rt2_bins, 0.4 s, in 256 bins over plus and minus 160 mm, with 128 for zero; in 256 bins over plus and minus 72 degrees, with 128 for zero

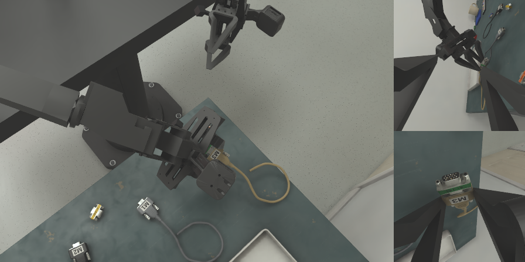R 533 -60 882, 24 51 -83, -16 86 48, 33. L 400 47 963, 54 -84 -1, -2 -1 -100, 52. Camera 654 -240 1501, -27 28 -92, 65 76 4

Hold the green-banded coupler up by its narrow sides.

0 135 126 95 92 101 130 144 128 128 128 128 128 128 55
